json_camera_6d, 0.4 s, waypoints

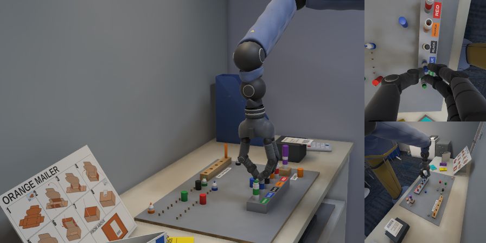R 240 158 1458, 11 97 21, 88 0 -47, 1, tips 0 -13 177, 15 14 179, -15 7 176. Base. Camera 603, -3 -97 -23
{"arm": {"position": [0.240, 0.158, 1.458], "rotation": [0.457, -0.241, 0.856, 0.882, -0.001, -0.471], "gripper": 0.001, "thumb": [0.000, -0.013, 0.177], "index": [0.015, 0.014, 0.179], "middle": [-0.015, 0.007, 0.176]}, "base": [0.000, 0.000, 0.000]}

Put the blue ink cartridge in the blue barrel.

{"arm": {"position": [0.240, 0.158, 1.458], "rotation": [0.457, -0.240, 0.856, 0.882, 0.000, -0.471], "gripper": 0.019, "thumb": [0.000, -0.022, 0.177], "index": [0.015, 0.022, 0.178], "middle": [-0.015, 0.019, 0.178]}, "base": [0.000, 0.000, 0.000]}
